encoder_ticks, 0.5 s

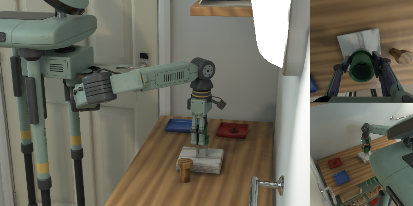R joints 62 110 -82 107 -69 91 53, 685 -39 107, 1 0 -100, -10 -100 0, 58. Torso joints 584. Base. Camera 1030 -1640 776, -29 90 -32, 95 30 -1
2752,3304,1115,3271,1267,3084,2649,58,584,0,0,2048

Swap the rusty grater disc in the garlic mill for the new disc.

2753,3301,1115,3269,1268,3087,3382,52,585,0,0,2048
